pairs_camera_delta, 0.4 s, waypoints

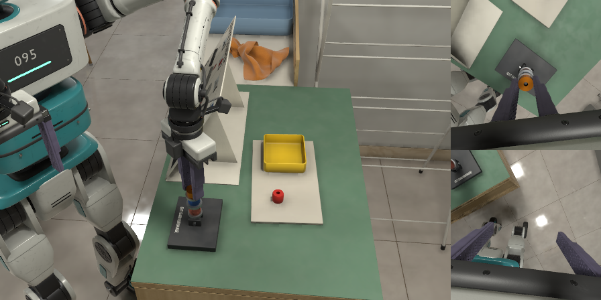R -363 62 871, 2 75 66, -66 51 -56, 128. L -72 85 1064, 2 75 66, 63 51 -59, 29. Base. Camera 892, -2 -75 -66

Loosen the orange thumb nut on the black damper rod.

R: position x=+0 y=+0 z=+0 | L: position x=+0 y=+0 z=+0 rotation rx=-0.5 ry=-17.1 rz=-15.0 grip=+15 | base forward=+0 left=+0 turn_left=+0.0
